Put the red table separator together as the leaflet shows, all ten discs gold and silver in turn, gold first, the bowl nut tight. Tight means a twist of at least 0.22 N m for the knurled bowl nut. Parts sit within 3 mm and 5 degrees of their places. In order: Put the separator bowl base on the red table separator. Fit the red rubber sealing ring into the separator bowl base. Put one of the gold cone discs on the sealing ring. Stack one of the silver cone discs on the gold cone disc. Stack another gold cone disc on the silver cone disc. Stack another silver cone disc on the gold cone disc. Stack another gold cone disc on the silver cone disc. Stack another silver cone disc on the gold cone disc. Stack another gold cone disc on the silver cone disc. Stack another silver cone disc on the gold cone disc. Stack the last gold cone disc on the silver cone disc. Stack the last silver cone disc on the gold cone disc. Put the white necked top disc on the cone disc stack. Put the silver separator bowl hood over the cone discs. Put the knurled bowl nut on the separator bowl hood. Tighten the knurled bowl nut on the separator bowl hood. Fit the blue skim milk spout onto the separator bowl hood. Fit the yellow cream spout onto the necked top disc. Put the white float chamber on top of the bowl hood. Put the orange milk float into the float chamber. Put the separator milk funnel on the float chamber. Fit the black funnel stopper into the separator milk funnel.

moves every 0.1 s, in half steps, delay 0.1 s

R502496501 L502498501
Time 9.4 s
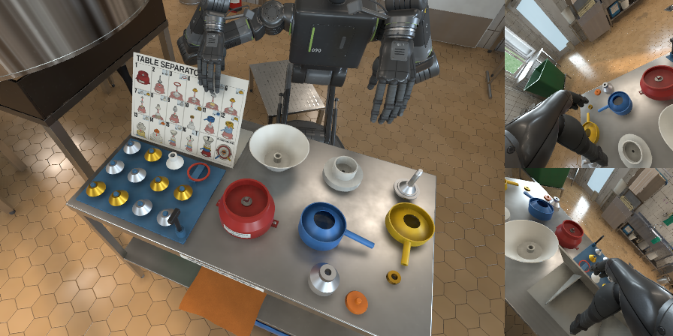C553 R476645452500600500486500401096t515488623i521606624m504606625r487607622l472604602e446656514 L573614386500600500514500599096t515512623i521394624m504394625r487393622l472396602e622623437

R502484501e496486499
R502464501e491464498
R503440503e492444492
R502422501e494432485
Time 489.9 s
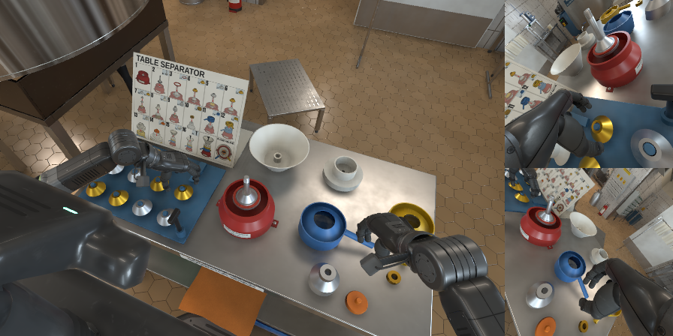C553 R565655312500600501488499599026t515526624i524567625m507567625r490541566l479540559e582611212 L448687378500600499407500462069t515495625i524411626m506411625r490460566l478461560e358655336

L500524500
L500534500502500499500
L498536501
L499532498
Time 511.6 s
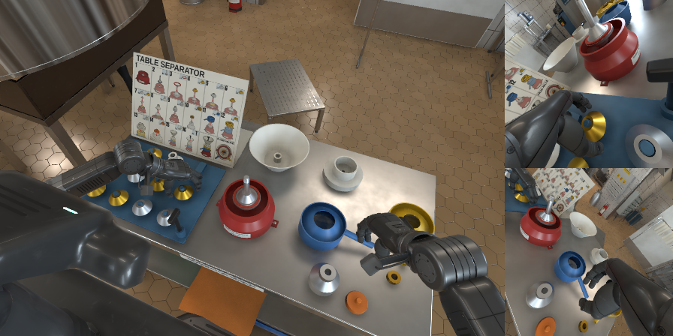C553 R565655312500600501488499599026t515526624i524567625m507567625r490541566l479540559e582611212 L448697377500600500407500463069t515495625i524411626m506411625r490460566l479461559e358658334

hold
L498498501
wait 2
Lt500496500i500503500m500505500
hold
Li500504500m500505500
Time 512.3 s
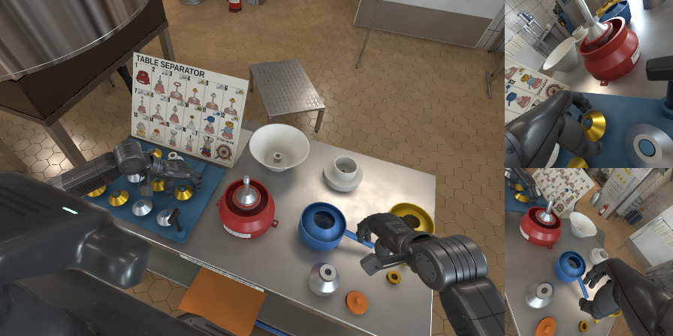C553 R565655312500600501488499599026t515526624i524567625m507567625r490541566l479540559e582611212 L448697378500600500407500463067t515494625i523412626m506413625r490460566l479461559e357658334

Lt500497500i500504500m500503500
Lt500497500i500504500
Lt500497500
Li500501500m500502500r500500499l500500499
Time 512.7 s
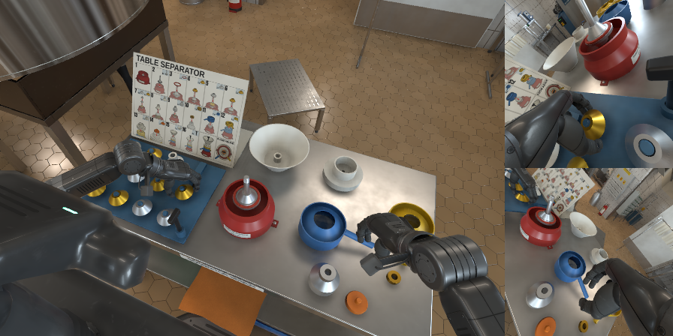C553 R565655312500600501488499599026t515526624i524567625m507567625r490541566l479540559e582611212 L448697378500600500407500463058t515490625i523417626m506418625r490460566l479461559e357658334

Lt500498500r500500498l500500498
Lt500499500m500501500r500500499l500500501
Lt500498500i500502500m500501500r500500499l500499500
Lt500499500i500501500m500499500r500500501l500500501
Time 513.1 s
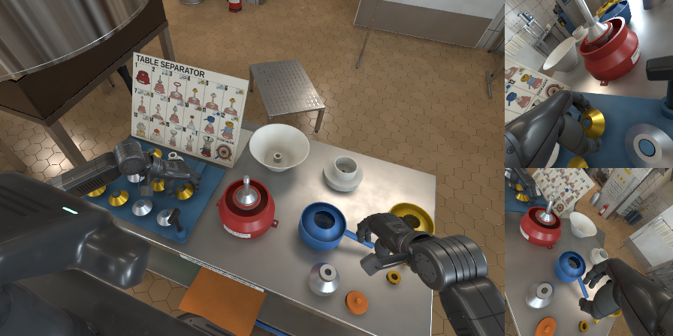C553 R565655312500600501488499599026t515526624i524567625m507567625r490541566l479540559e582611212 L448697378500600500407500463054t515488625i523418626m506419625r490460565l479461559e357658334

hold
hold
Lt500506500i500494500m500494500
Lt500508500i500492500m500492500
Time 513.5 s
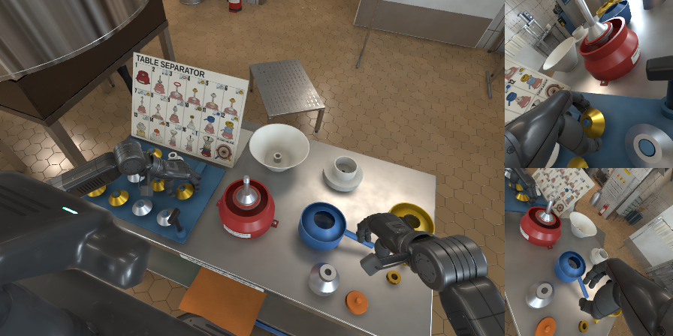C553 R565655312500600501488499599026t515526624i524567625m507567625r490541566l479540559e582611212 L448697378500600500407500463054t515488625i523419626m506418625r490460566l479461560e357658334

hold
hold
hold
hold
L500478500
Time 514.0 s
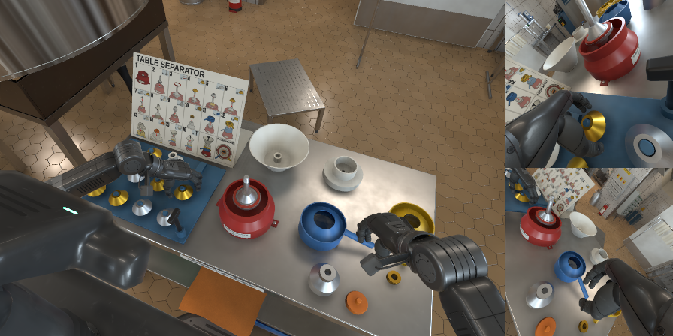C553 R565655312500600501488499599026t515526624i524567625m507567625r490541566l479540559e582611212 L448697378500600500407500463069t515495625i523411626m506411625r490460566l479461560e357658334

L500458500
L498450501
L498456501
L498474501
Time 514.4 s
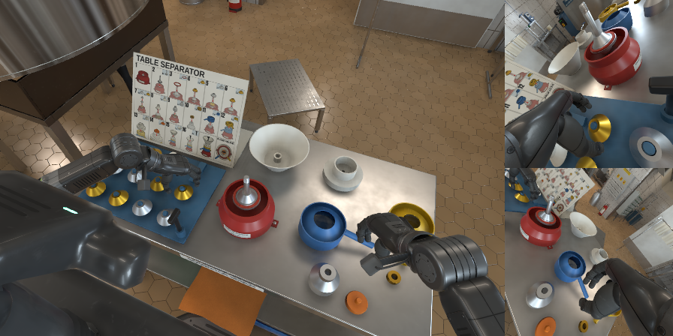C553 R565655312500600501488499599026t515526624i524567625m507567625r490541566l479540559e582611212 L448689377500600500407500463069t515495625i523411626m506411625r490460566l479461560e357656335

hold
hold
hold
L500510500
L500524500499498498500
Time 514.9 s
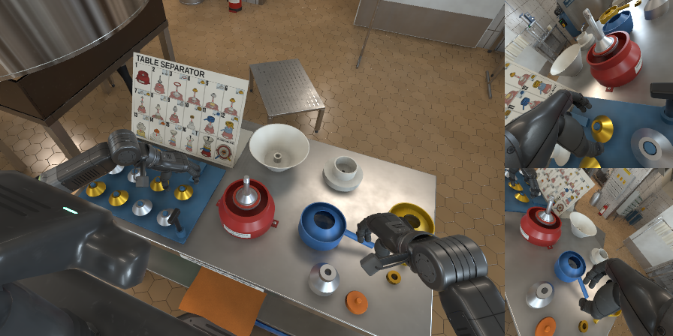C553 R565655312500600501488499599026t515526624i524567625m507567625r490541566l479540559e582611212 L448687378500600500407500463069t515495625i523411626m506411625r490460566l479461560e357655336

L500534500
L500536500
L500530500
L499524498
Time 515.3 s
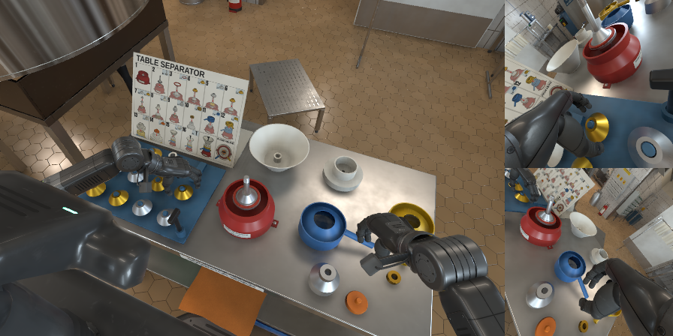C553 R565655312500600501488499599026t515526624i524567625m507567625r490541566l479540559e582611212 L448695378501600499407500462069t515495625i523411626m506411625r490460566l479461560e357657334

L498514501
hold
hold
L499498498
Lt500498500i500501500m500503500
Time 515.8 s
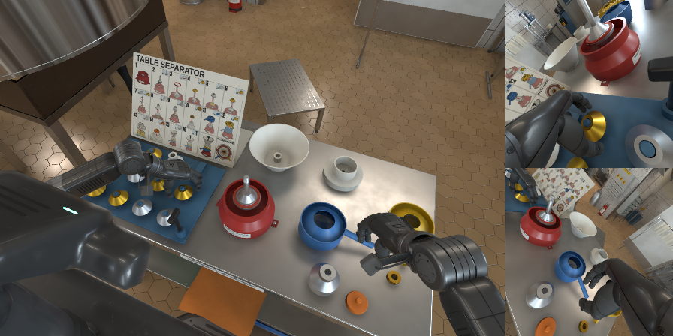C553 R565655312500600501488499599026t515526624i524567625m507567625r490541566l479540559e582611212 L448697378501600500407500462069t515495625i523411626m506411625r490460566l479461560e357658334

Lt500496500i500503500m500505500
Li500504500m500505500
Lt500496500m500505500
Lt500496500i500504500
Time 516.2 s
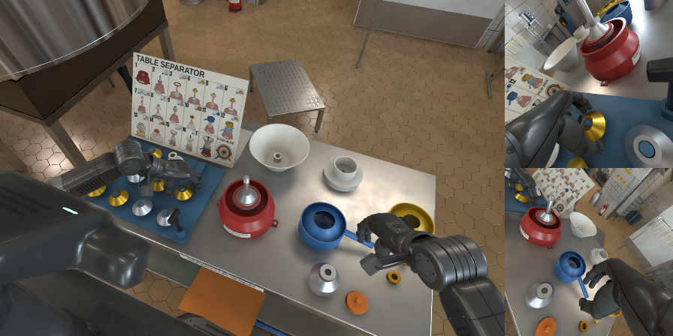C553 R565655312500600501488499599026t515526624i524567625m507567625r490541566l479540559e582611212 L448697377501600500407500462063t515493625i523414626m506415625r490460566l479461560e357658333

Li500504500
Lt500499500i500500499
Lt500498500i500500499m500502500r500500499l500500499
Lt499500500i500501500m500501500r500500501l501500500
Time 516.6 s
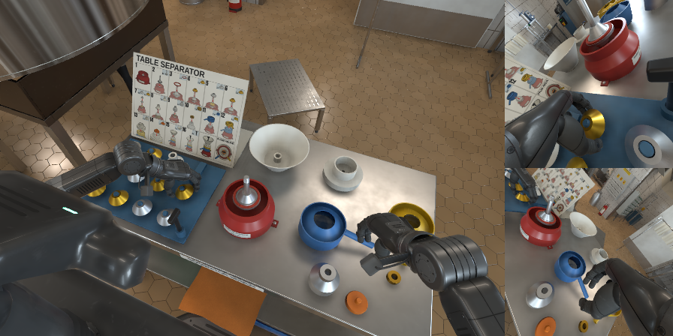C553 R565655312500600501488499599026t515526624i524567625m507567625r490541566l479540559e582611212 L448697377501600500407500462056t516489625i523417625m506418625r490460566l479461560e357658333

Lt500498500m500501500r500500499l500500499
Lt500499500m500499500r500500501l500500501
hold
hold
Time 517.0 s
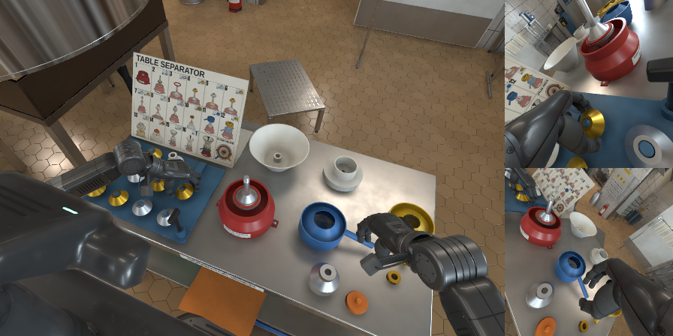C553 R565655312500600501488499599026t515526624i524567625m507567625r490541566l479540559e582611212 L448697377501600500407500462054t515488625i523419625m506419625r490460566l478461559e357658333

Lt500503500i500497500m500497500
Lt500507500i500492500m500492500
Li500493500
hold
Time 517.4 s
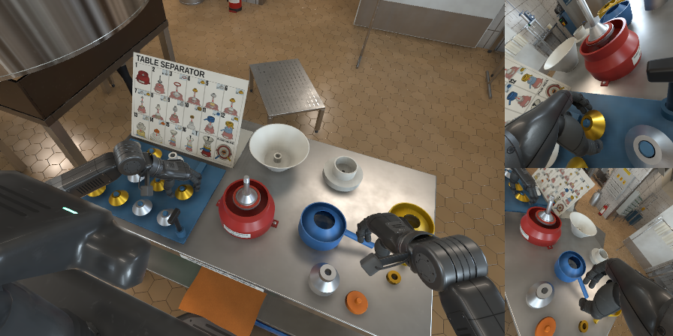C553 R565655312500600501488499599026t515526624i524567625m507567625r490541566l479540559e582611212 L448697377501600500407500462061t515491625i523415626m506415625r490460566l478461560e357658333

hold
hold
L500478500
L500458500
L498450501
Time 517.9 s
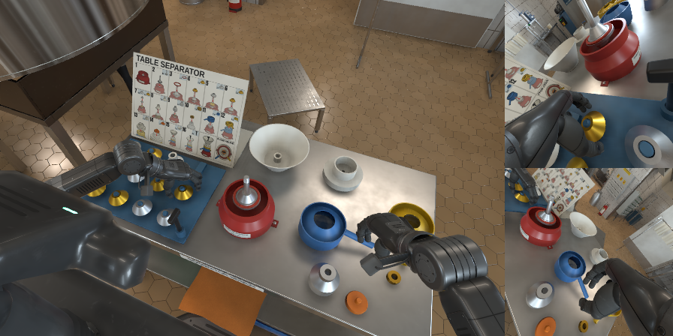C553 R565655312500600501488499599026t515526624i524567625m507567625r490541566l479540559e582611212 L448696377501600499407500462069t515495625i523411625m506411625r490460566l478461560e357658334

L498456501
L498472501
hold
hold
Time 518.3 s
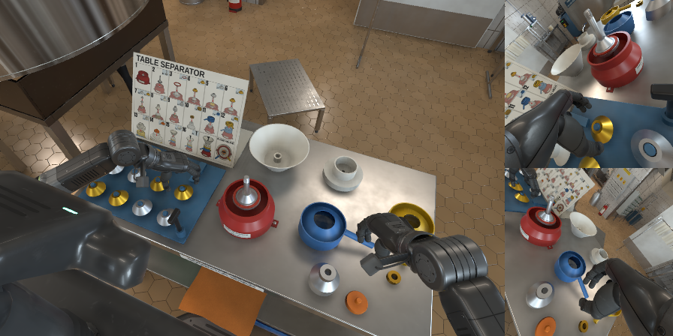C553 R565655312500600501488499599026t515526624i524567625m507567625r490541566l479540559e582611212 L448687378501600500407501462069t515495625i523411625m506411625r490460566l478461560e357655336

hold
hold
L500512500
L500526500
L500536500
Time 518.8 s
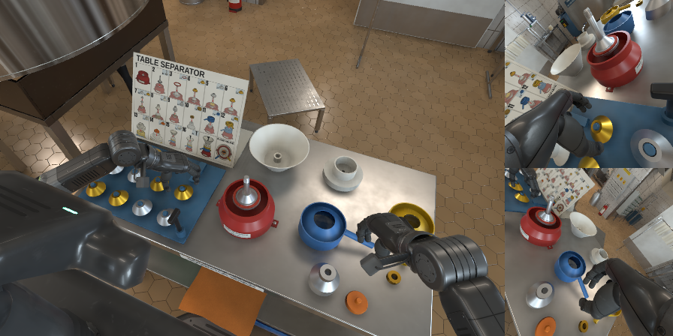C553 R565655312500600501488499599026t515526624i524567625m507567625r490541566l479540559e582611212 L448689377500600500407500462069t515495625i523411625m506411625r490460566l478461560e357655336

L499536503503500501500
L498532501
L500524500
L500514500
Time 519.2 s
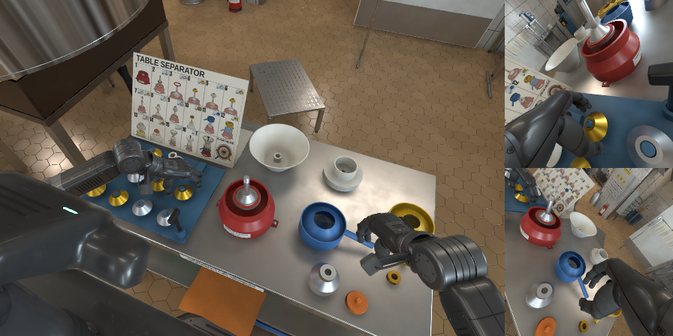C553 R565655312500600501488499599026t515526624i524567625m507567625r490541566l479540559e582611212 L448695378500600501407500462069t515495625i523411625m506411625r490460566l478461560e357658334

hold
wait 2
L497498499t500496500i500505500m500505500
hold
Lt500496500i500505500m500505500
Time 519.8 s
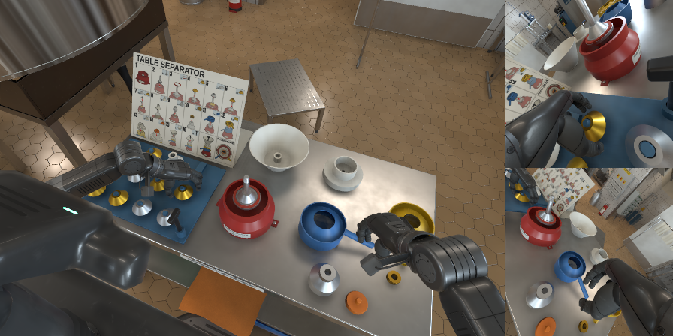C553 R565655312500600501488499599026t515526624i524567625m507567625r490541566l479540559e582611212 L448697378500600501407500462069t515495625i523411625m506411625r490460566l478461560e357658333

Lt500497500i500504500m500504500
Lt500497500
Lt500501500i501500500m500501500
Lt500498500i500501500m500502500r500500498l501500498
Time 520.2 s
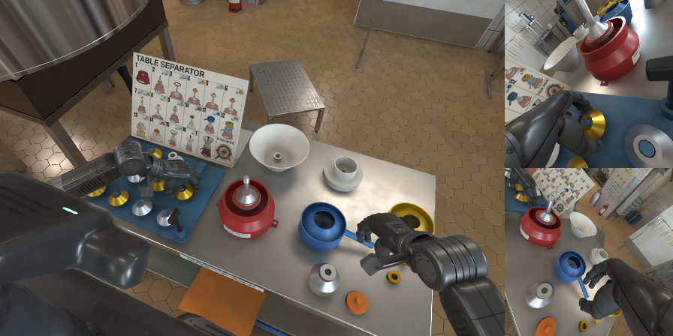C553 R565655312500600501488499599026t515526624i524567625m507567625r490541566l479540559e582611212 L448697378500600501407500462057t515490625i523419625m506418625r490460566l478461560e357658333

hold
Lr500500498
Lt500501500i500499500m501498500
Lt500504500i500495500m501494500r500500501l500500501
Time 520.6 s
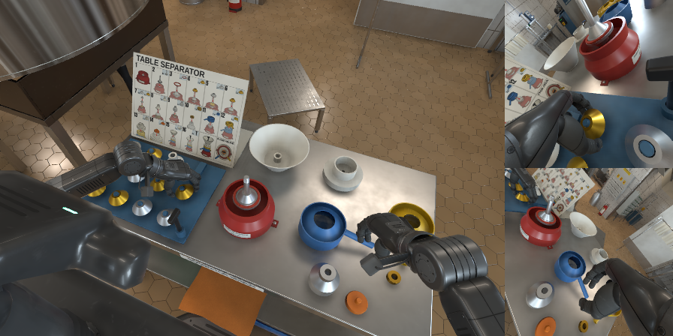C553 R565655312500600501488499599026t515526624i524567625m507567625r490541566l479540559e582611212 L448697378500600501407500462054t515489625i523419625m506420625r490460564l479461558e357658333

Lt500506500i500493500m500492500r500500502
Li500494500
hold
hold
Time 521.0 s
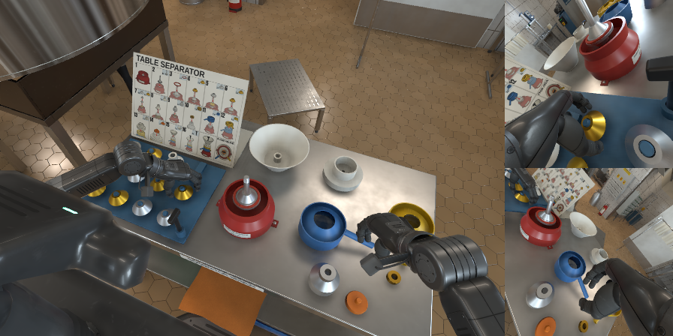C553 R565655312500600501488499599026t515526624i524567625m507567625r490541566l479540559e582611212 L448697378500600501407500462065t515493625i524413626m506413625r490460566l479461559e357658333

hold
Lt500498500i500502500m500503500
Lt500496500i500504500m500505500
Li500504500m500505500
Lt500496500i500505500m500504500
hold
Lt500497500
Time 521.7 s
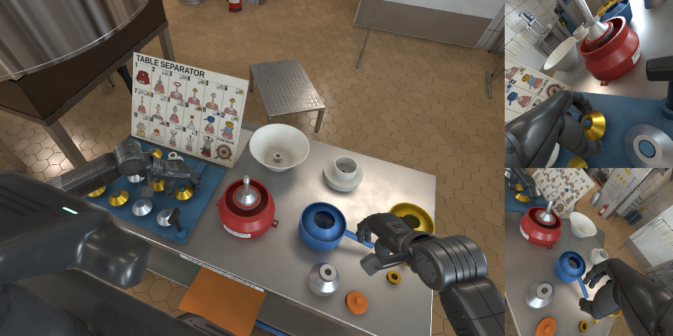C553 R565655312500600501488499599026t515526624i524567625m507567625r490541566l479540559e582611212 L448697378500600501407500462060t515491625i524416626m506417625r490460566l479461559e357658333

Lm500502500r500500499
Li500501500r500499498l500500499
Lt499500500m500501500r500499500l500500501
Lt500499500m500499500r500500501l500500501
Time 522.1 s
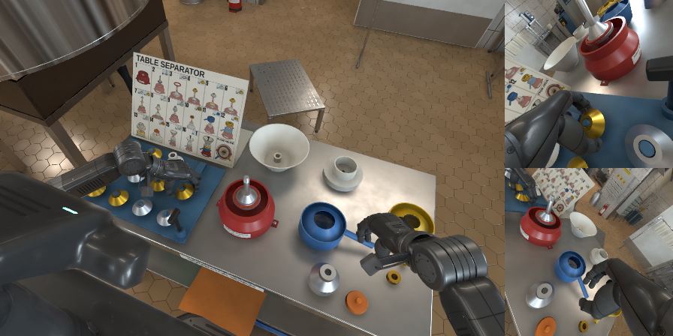C553 R565655312500600501488499599026t515526624i524567625m507567625r490541566l479540559e582611212 L448697378500600501407500462055t515489625i524418626m506419626r490460565l479461559e357658333

hold
hold
Lt500506500i500494500m500494500
Lt500507500i500492500m500493500
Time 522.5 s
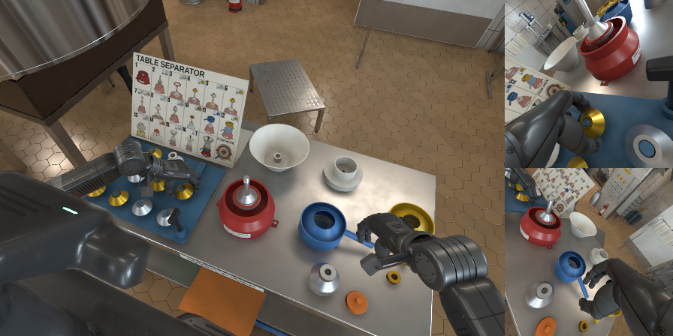C553 R565655312500600501488499599026t515526624i524567625m507567625r490541566l479540559e582611212 L448697378500600501407500462054t515488625i524419626m506418626r490460566l479461560e357658333

hold
hold
hold
hold
L500478500
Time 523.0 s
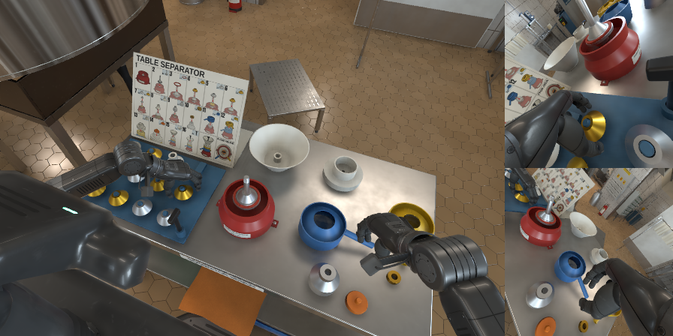C553 R565655312500600501488499599026t515526624i524567625m507567625r490541566l479540559e582611212 L448697378500600501407500462069t515495625i524411626m506412626r490460566l479461560e357658333

L500458500
L500450500
L500456500
L498474501
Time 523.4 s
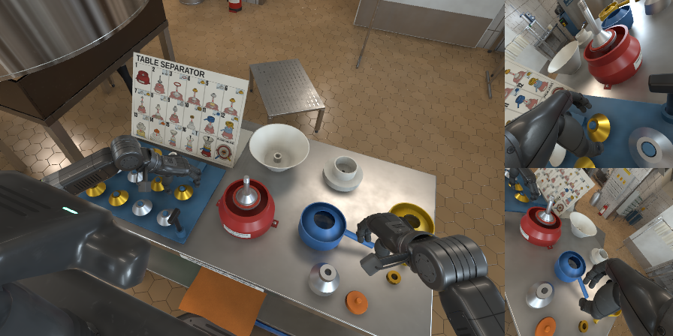C553 R565655312500600501488499599026t515526624i524567625m507567625r490541566l479540559e582611212 L448690377500600501407500462069t515495625i524411626m506412626r490460566l479461560e357656335

L498490501
hold
hold
hold
L500512500500502500500
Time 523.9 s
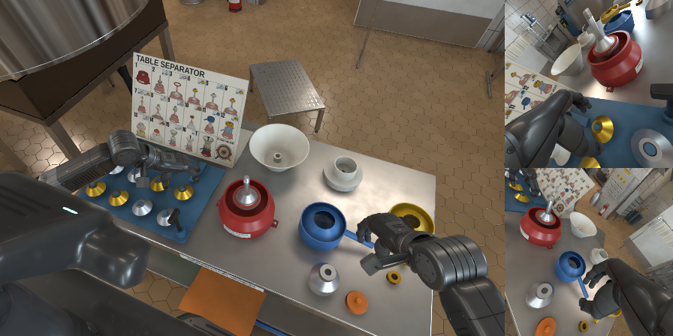C553 R565655312500600501488499599026t515526624i524567625m507567625r490541566l479540559e582611212 L448687378500600501407500462069t515495625i524411626m506412626r490460566l479461560e357655336

L500524500
L500534500
L498536501
L498532501
